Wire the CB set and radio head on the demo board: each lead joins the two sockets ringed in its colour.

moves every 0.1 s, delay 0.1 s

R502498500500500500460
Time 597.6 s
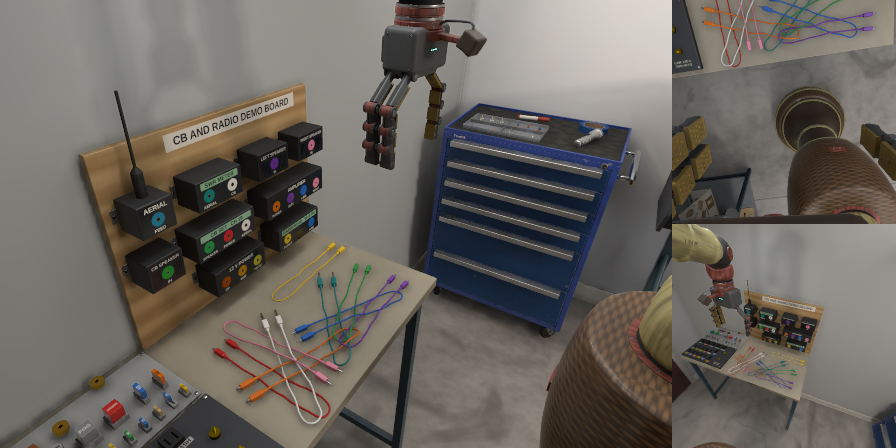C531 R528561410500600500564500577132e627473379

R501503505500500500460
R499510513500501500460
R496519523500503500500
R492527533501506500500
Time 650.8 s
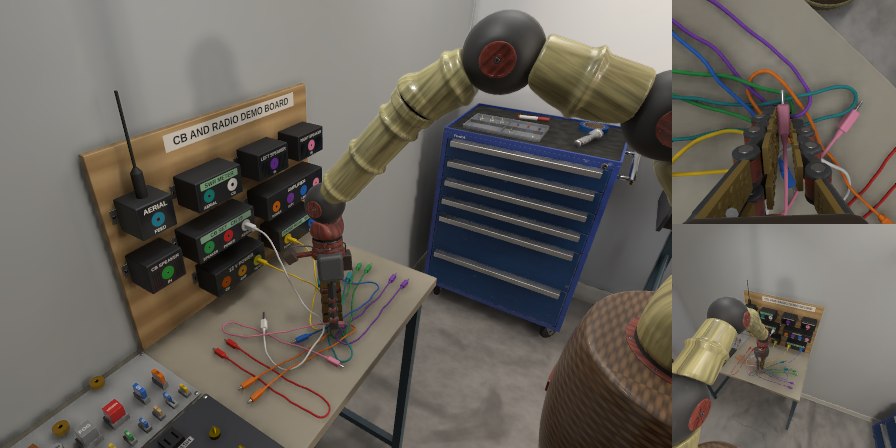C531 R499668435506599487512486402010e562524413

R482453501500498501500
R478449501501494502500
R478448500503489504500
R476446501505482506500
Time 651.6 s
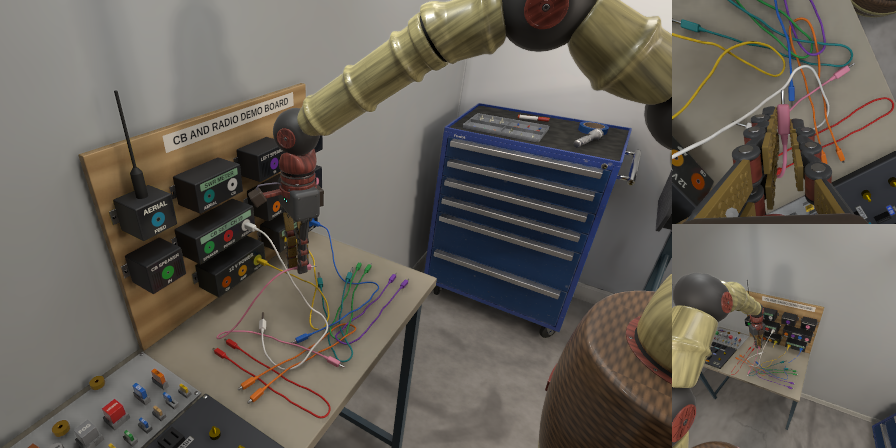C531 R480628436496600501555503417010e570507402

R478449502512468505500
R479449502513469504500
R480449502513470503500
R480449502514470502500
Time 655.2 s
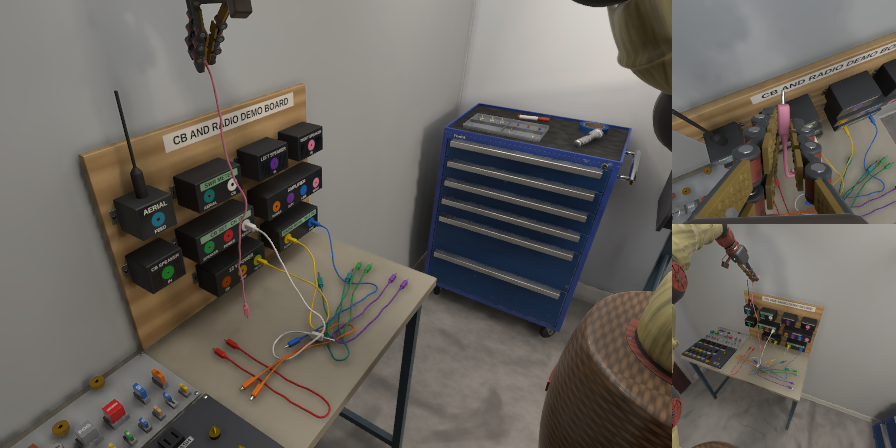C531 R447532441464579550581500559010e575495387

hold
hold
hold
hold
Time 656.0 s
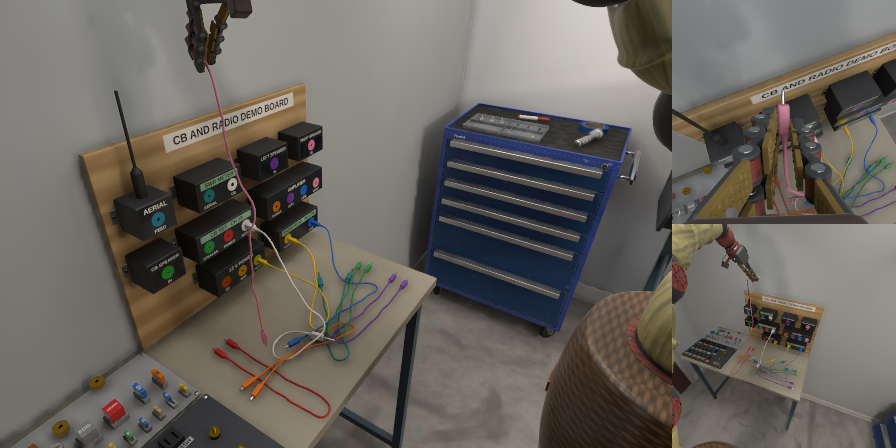C531 R447532441464579550581500559010e575495387

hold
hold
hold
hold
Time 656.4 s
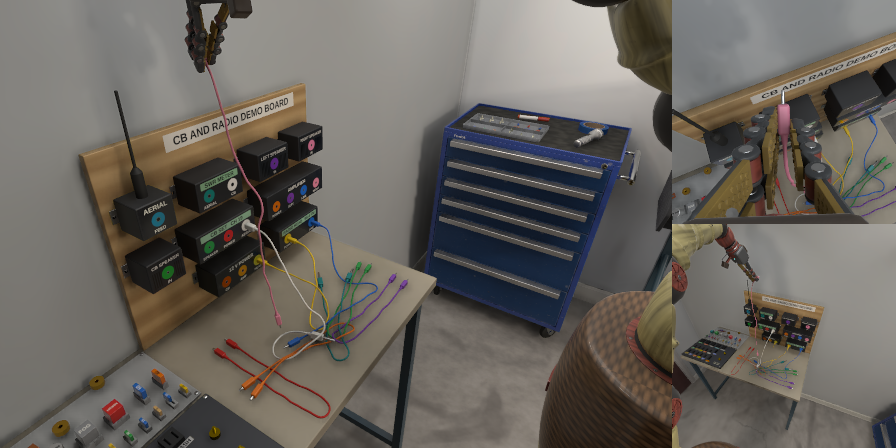C531 R447532441464579550581500559010e575495387

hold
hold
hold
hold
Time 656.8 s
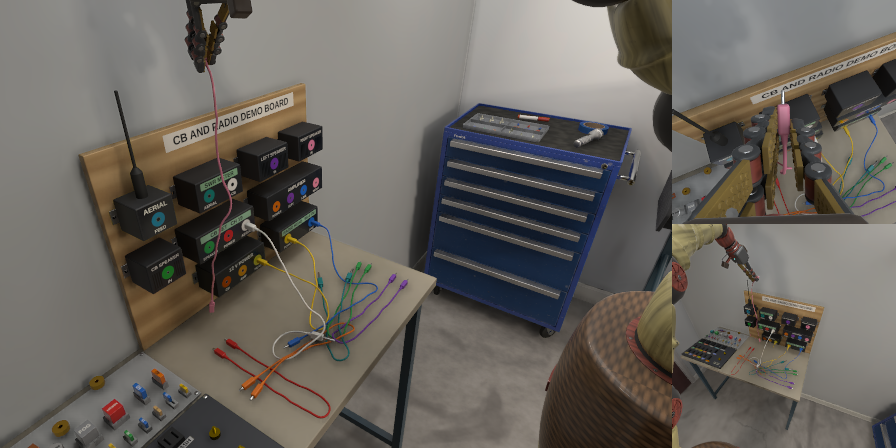C531 R447532441464579550581500559010e575495387

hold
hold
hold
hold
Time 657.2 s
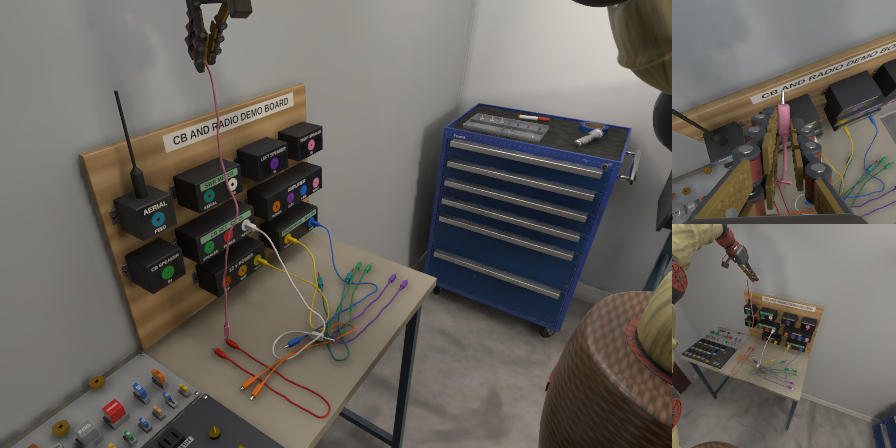C531 R447532441464579550581500559010e575495387

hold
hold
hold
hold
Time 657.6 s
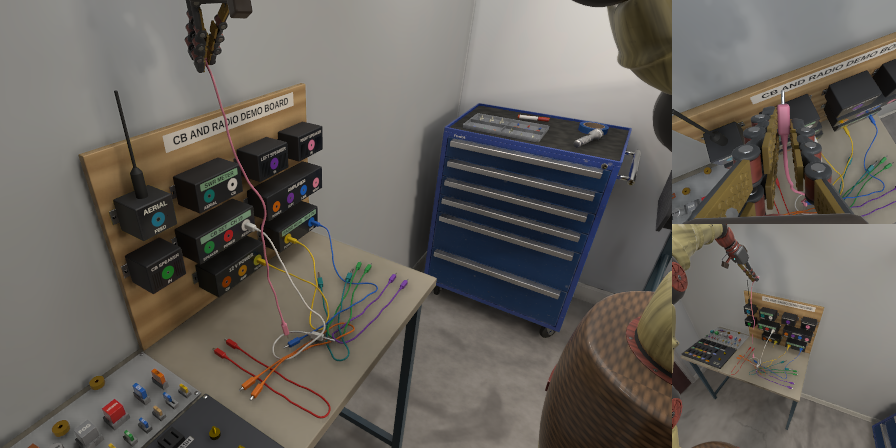C531 R447532441464579550581500559010e575495387

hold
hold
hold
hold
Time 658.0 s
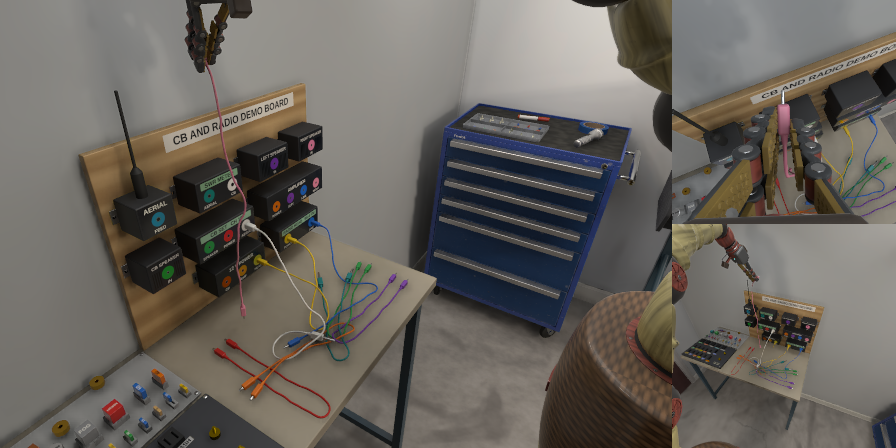C531 R447532441464579550581500559010e575495387

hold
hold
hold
R508497496
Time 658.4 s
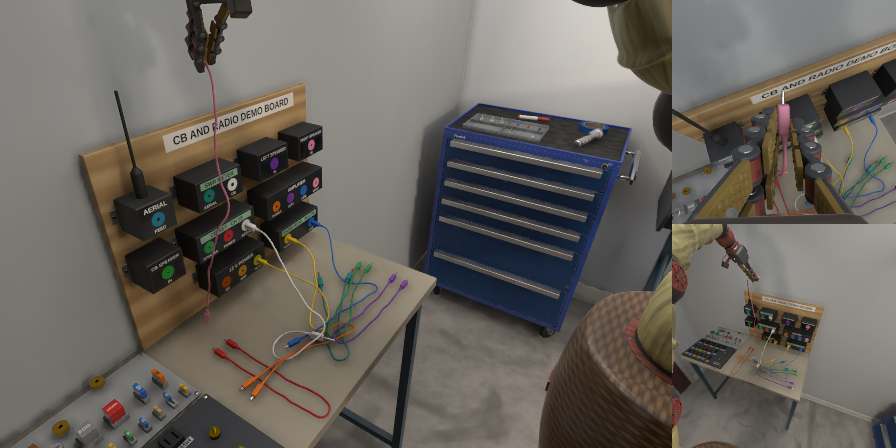C531 R447532441464579550581500559010e575495387

R514495492
R522492487
R529491484
R537491482
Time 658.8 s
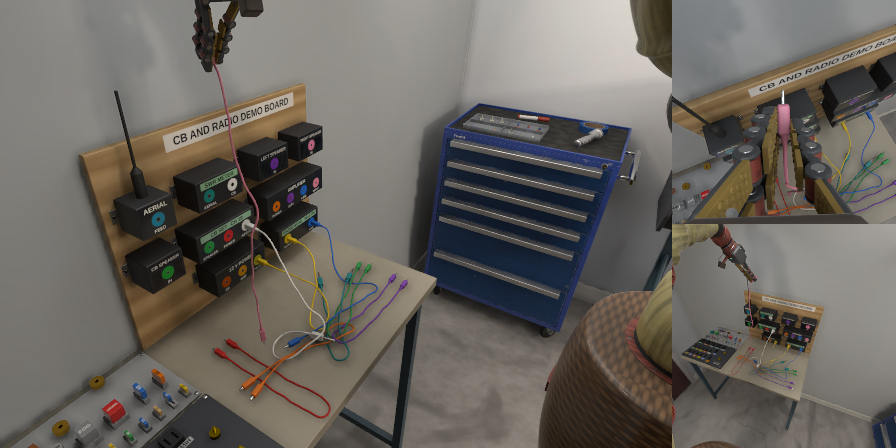C531 R454530436463578550581501559010e583489384

R543492482
R551492484
R556494488
R560496496
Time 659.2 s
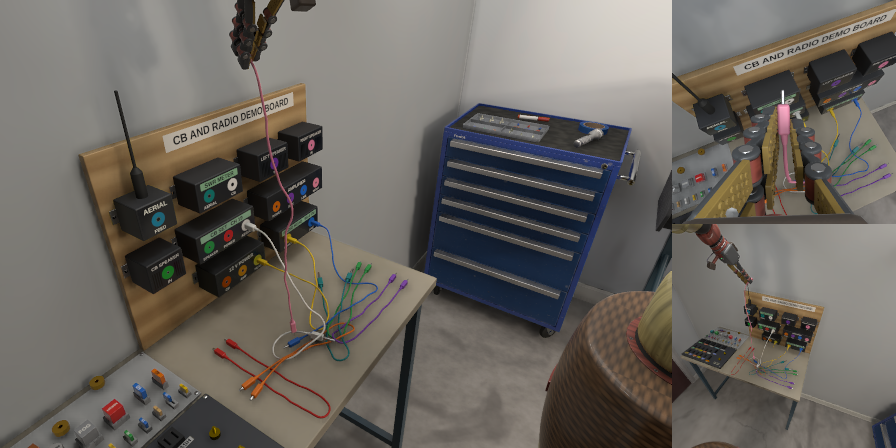C531 R473528429463578550581501559010e604479380

R561501504499500499500
R558507513
R555513520
R549519527499500498500
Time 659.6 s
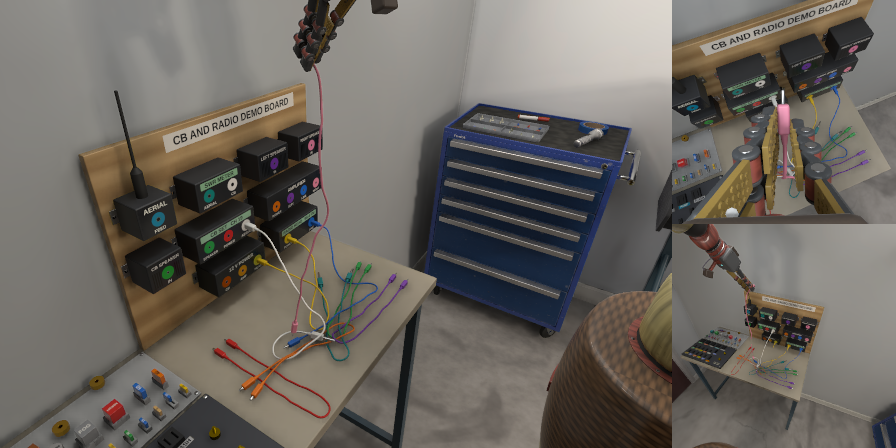C531 R494530432462578549580501560010e621474378

R544525531
R537530535498499497500
R532533537497497495500
R526536539496496494500
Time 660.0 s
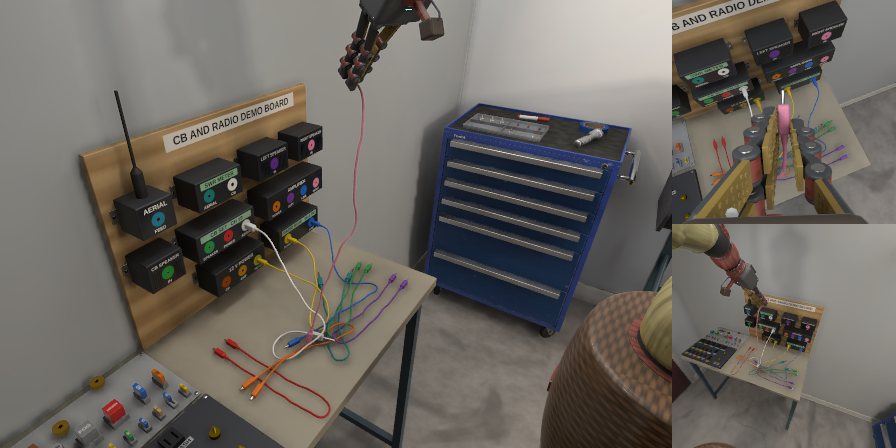C531 R510541445464581547579500561010e633473377

R522538540495496493500
R518540540495495493500
R514541539495495493500
R511543538495495494500
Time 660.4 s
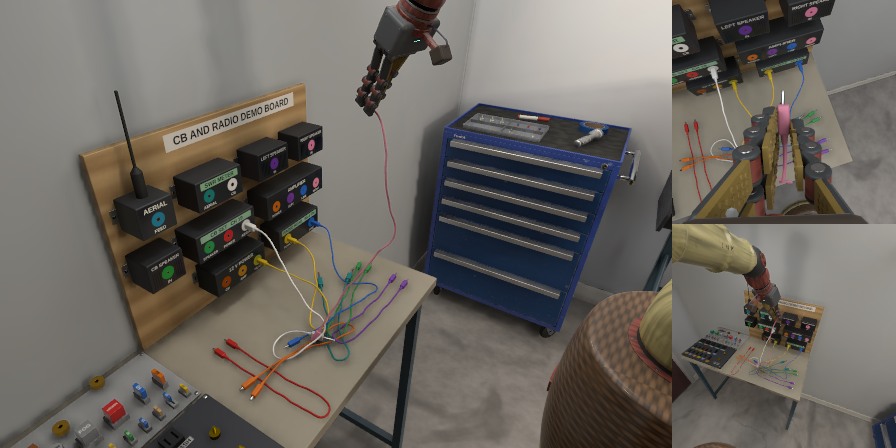C531 R518560464470588537574497567010e626474384

R507543538495494494500
R504544538495494494500
R502545537495494494500
R500545536495494495500
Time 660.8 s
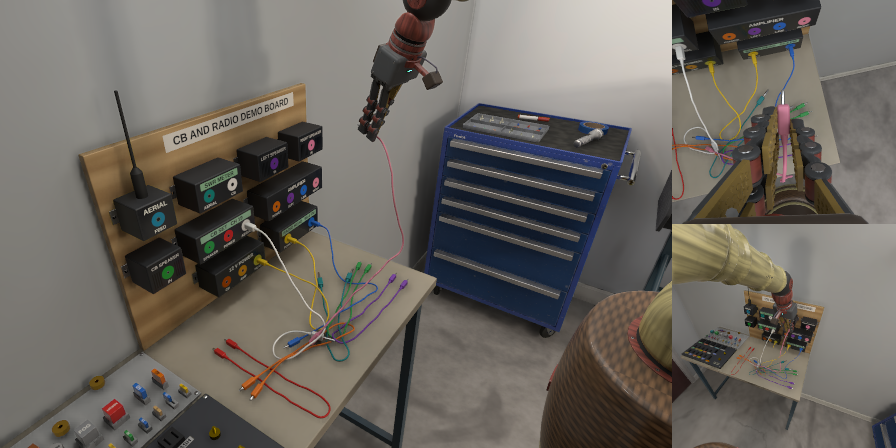C531 R519579479475593527568497574010e614480398

R498545536495494495500
R496545535495494495500
R493546534495494495500
R490545533495495496500
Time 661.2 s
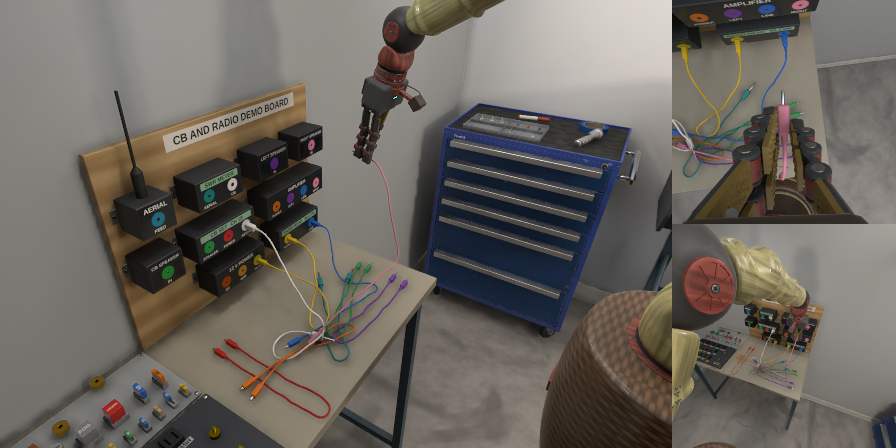C531 R517598494481597517561498579010e601490415

R488545533496495496500
R485544533497496497500
R482543532498497499500
R479537530499498500500
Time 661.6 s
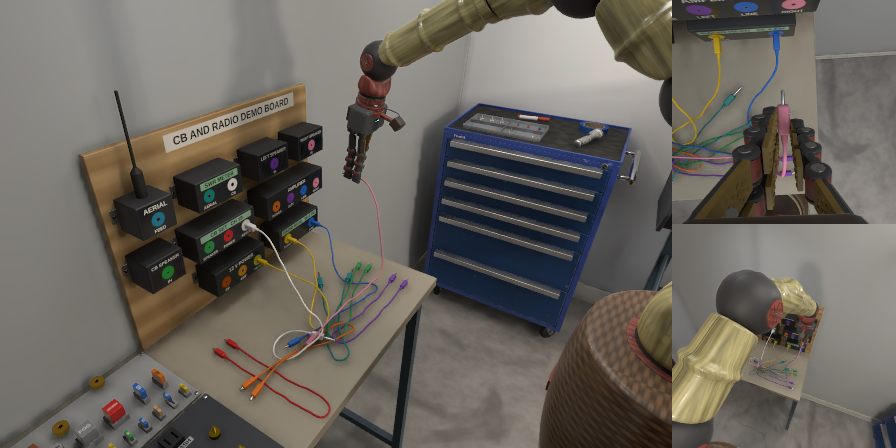C531 R510617508485598510556500583010e589506431

R478530527
R477520523
R478512518
R482505513
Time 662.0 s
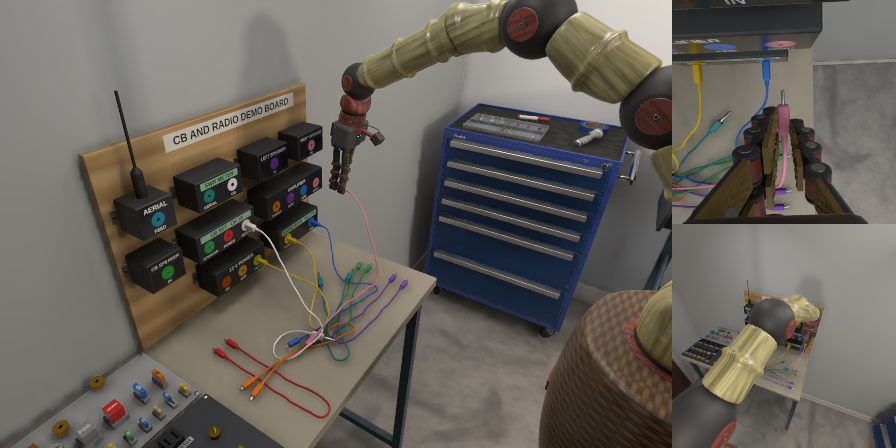C531 R501628518485598509555501583010e580521440

R486500509
R493498505
hold
hold
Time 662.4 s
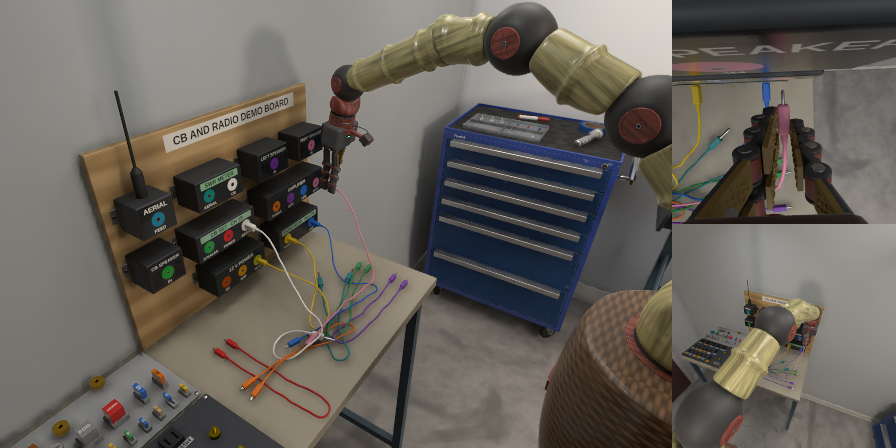C531 R497629521485598510555500583010e578525442

hold
hold
hold
R500498499
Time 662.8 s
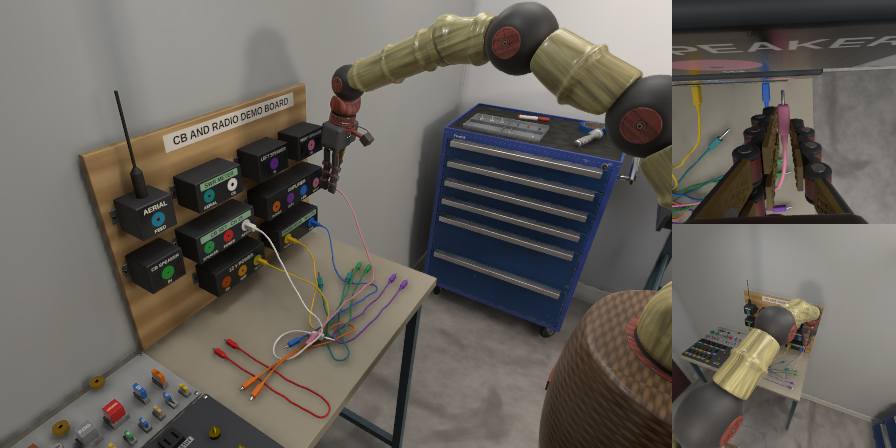C531 R497628521485598510555500583010e578525442

hold
hold
hold
R500497499
R498497501
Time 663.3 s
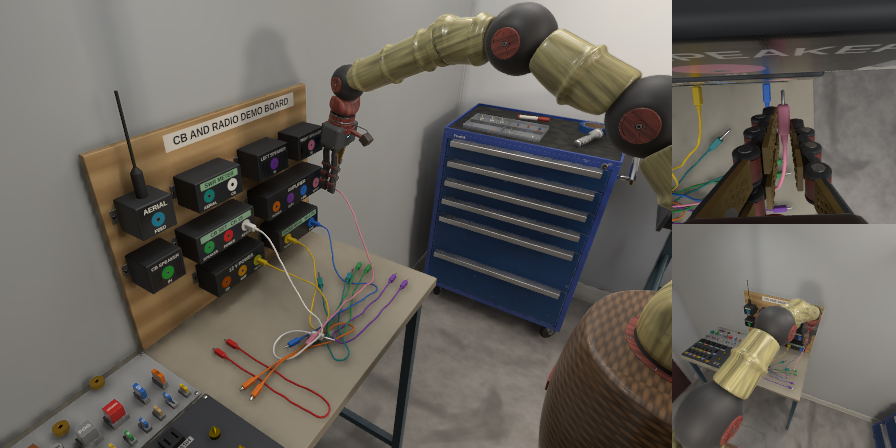C531 R496628521485598510555500583010e578525442

R495497503
R493498504
R492498505
R492498505501499501500
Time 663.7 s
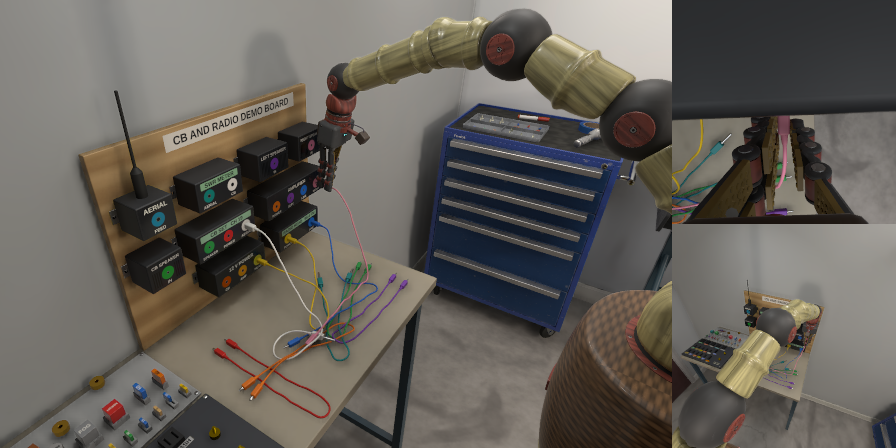C531 R494628522485598510555500583010e576529443

R491497506502499502500
R490497506502500503500
R488496508502500503500
R487496508
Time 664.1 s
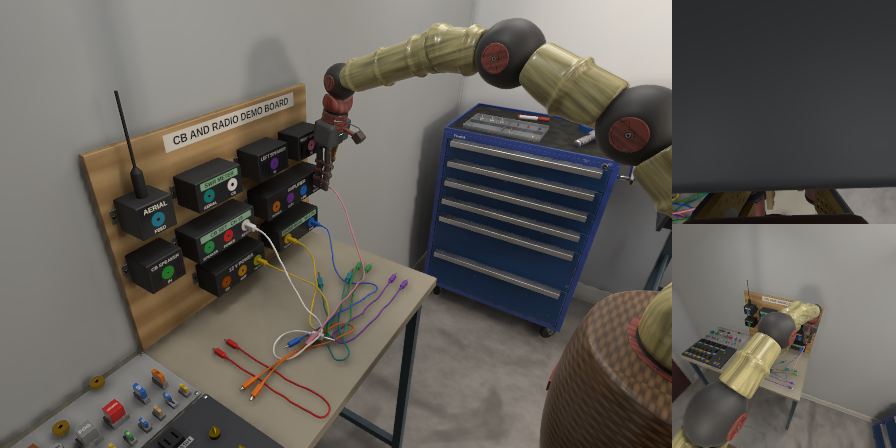C531 R492628524484598510555500584010e574532445

R485496510
R484496510504500505500
R484496511504500505500
hold
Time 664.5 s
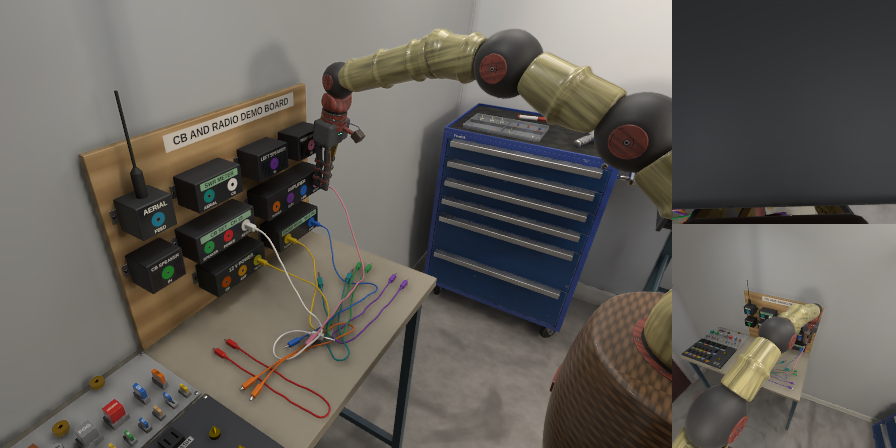C531 R492628524485599509555500584010e572537446

hold
hold
R488496507503500504500
R493497504503500503500
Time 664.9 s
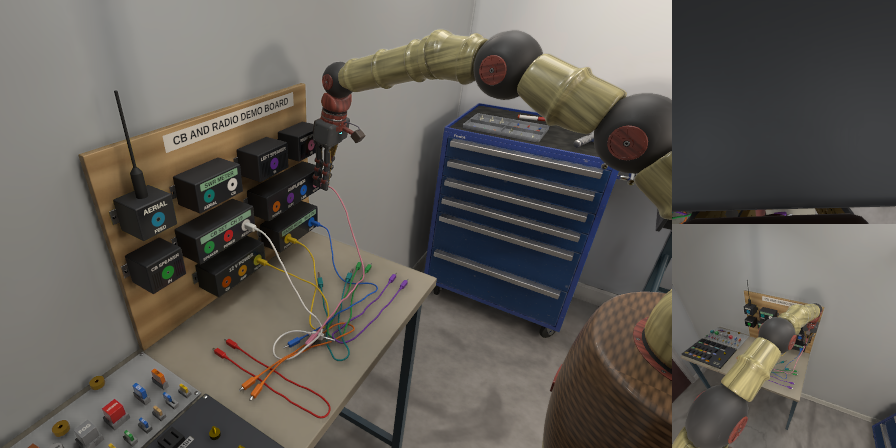C531 R492628524485599509555501584010e572537446

R497498501502500502500
R501498499501500501500
R501498498
hold
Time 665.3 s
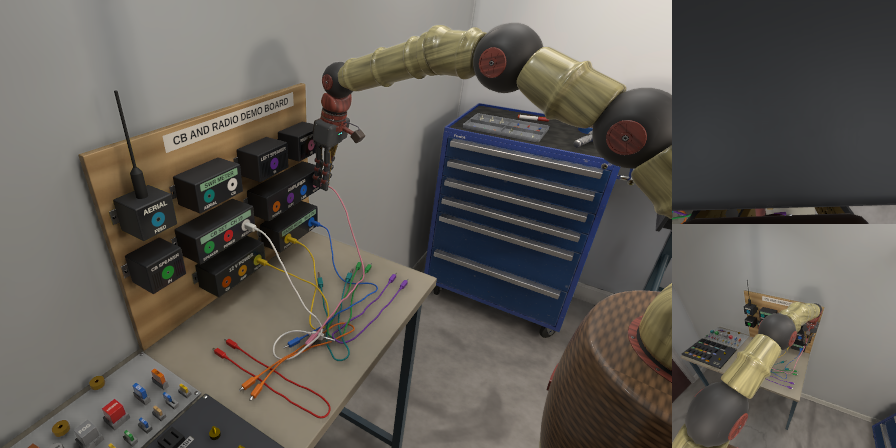C531 R492628524485598509555500584010e574532445

R501498498
hold
R501498498500500500513
hold
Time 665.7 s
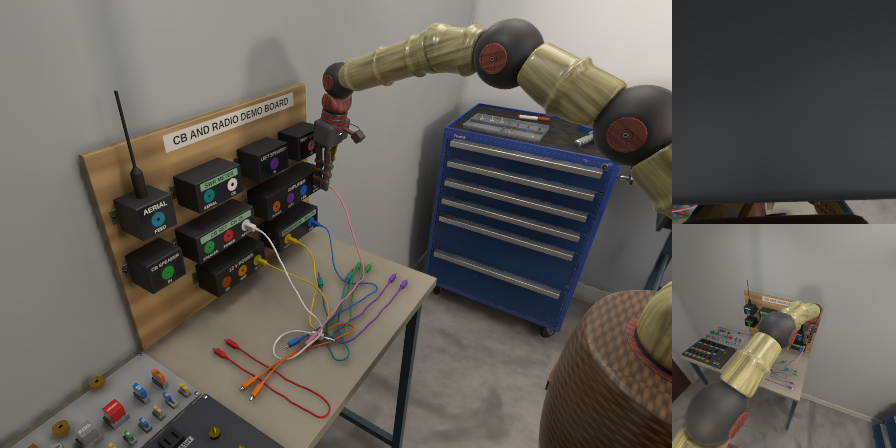C531 R492628524485598510555500584010e574531445

hold
hold
hold
hold
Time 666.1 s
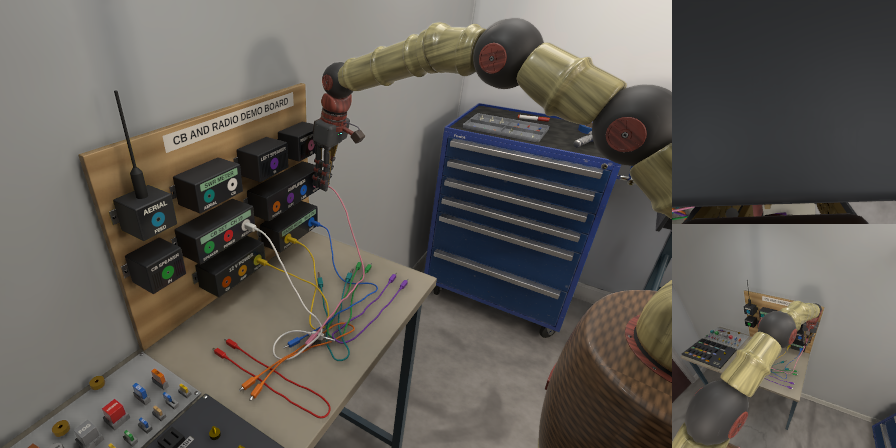C531 R492628523485598510555500584017e574531444

hold
hold
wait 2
R502490494
R501482487
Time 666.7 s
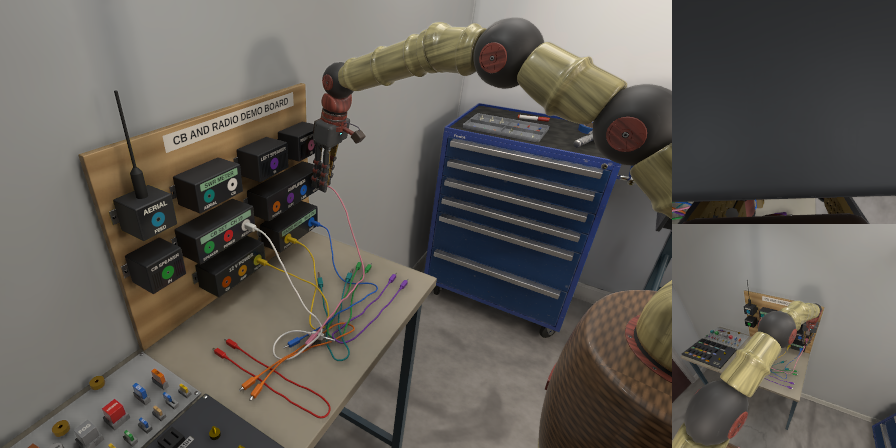C531 R492627523485598509555500584023e575530444

R497472477
R494469466
R490466455
R488468447500500500500
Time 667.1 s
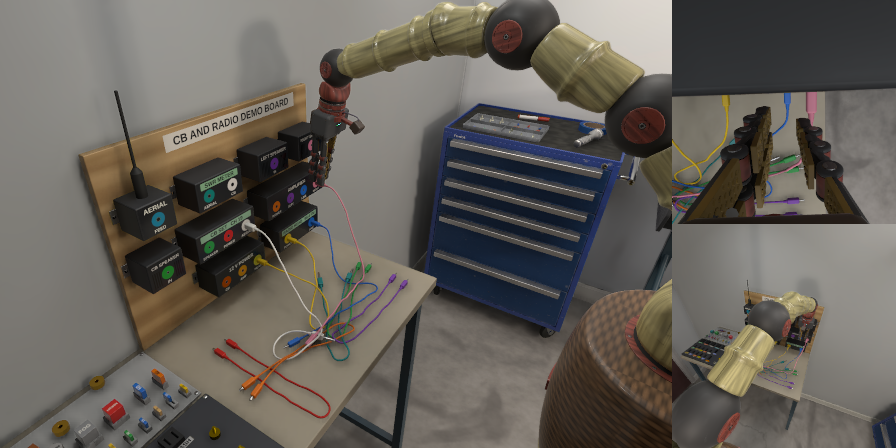C531 R490616510485598510555500584023e576519435

R488471442
R489475440500499500500
R491479439501495500500e500477469
R493483438501489499500
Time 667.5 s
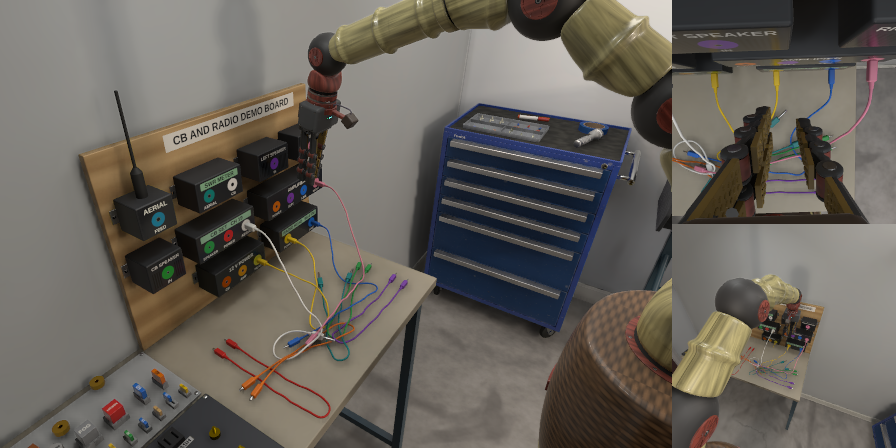C531 R484606486484598511553499585023e578506420

R496488438503480498500
R498494438504473498500
R500501439505470498500
R502506441506468498500
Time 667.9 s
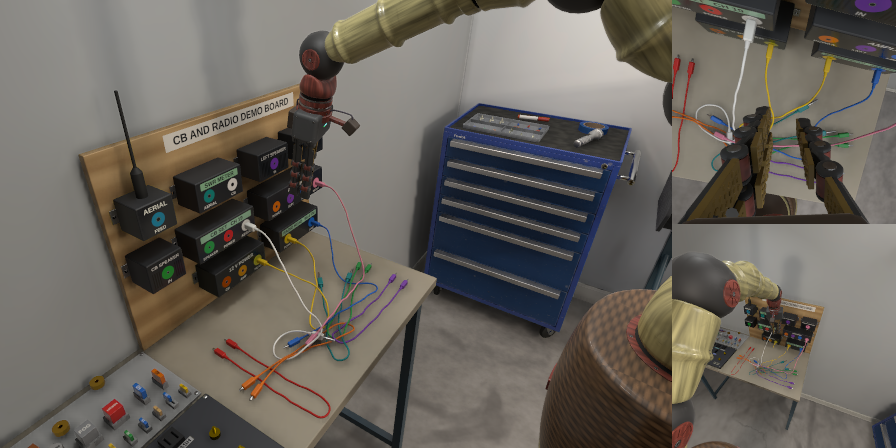C531 R483603461483598512521492597023e582497407

R506515443506468498500
R509523447506468497500
R512534454506468497500
R514542463507468497500
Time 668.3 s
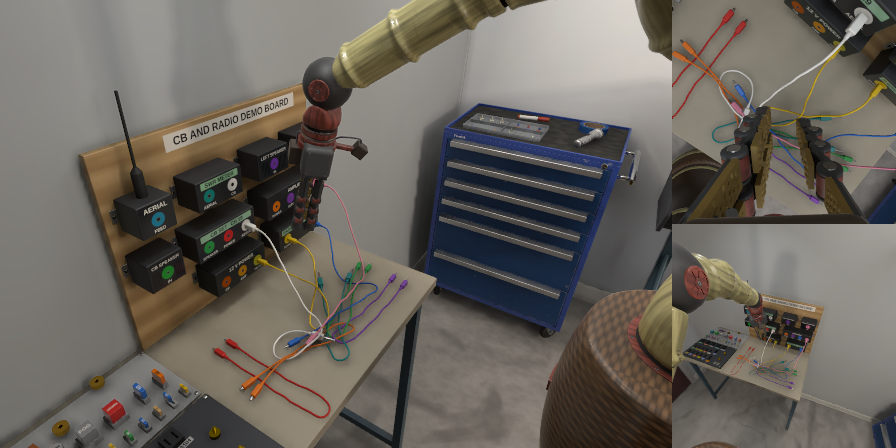C531 R485613439481597513476482595023e584493397

R517550475507468497500
R518553485507468497500
R519556496507468497500
R518556503507469497500
